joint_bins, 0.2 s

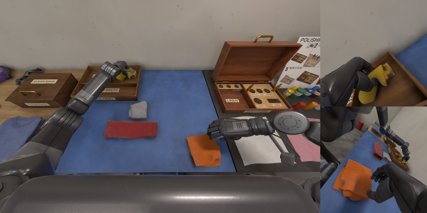R joints 70 100 -93 137 116 -42 -65, 225 -252 82, 2 13 -99, 17 98 13, 34, tips 15 22 124, 21 71 125, 4 71 125, -12 72 121, -27 73 110. L joints 52 29 -45 70 21 -46 35, 699 239 49, 34 0 -94, -94 0 -34, 4, tips 15 -40 123, 21 -58 125, 4 -58 125, -12 -55 122, -28 -56 109. Torso joints 295. Base. Head 0 54. Camera 82 -1 553, 55 0 -84, 0 -100 0

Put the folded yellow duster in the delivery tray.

128 128 128 128 128 128 128 91 128 128 128 128 128 128 128 128 128 128 128 128 128 128 128 128 128 128 127 128 129 128 0 128 128 128 128 128 128 128 128 128 128 128 128 128 128 128 128 128 128 128 128 128
